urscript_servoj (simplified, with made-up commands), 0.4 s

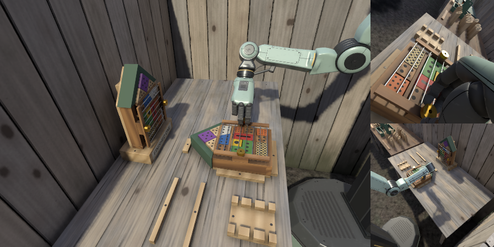R joints 11 18 80 37 -95 -83, 586 22 112, -1 -1 -100, 25 97 -1, 19, tips 18 36 148, 31 75 150, 7 73 149, -13 49 74. Torso joints 831. Base. Camera 698 751 637, 15 -79 -59, -99 -11 -10
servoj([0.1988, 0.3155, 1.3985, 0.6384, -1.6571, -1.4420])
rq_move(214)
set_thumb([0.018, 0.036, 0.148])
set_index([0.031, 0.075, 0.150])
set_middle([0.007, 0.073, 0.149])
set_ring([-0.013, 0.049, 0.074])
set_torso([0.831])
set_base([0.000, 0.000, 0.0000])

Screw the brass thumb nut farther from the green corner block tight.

servoj([0.1578, 0.1144, 1.6711, 0.4643, -1.3374, -0.8220])
rq_move(246)
set_thumb([0.021, 0.048, 0.145])
set_index([0.030, 0.070, 0.148])
set_middle([0.007, 0.070, 0.148])
set_ring([-0.013, 0.050, 0.069])
set_base([0.000, 0.000, 0.0005])
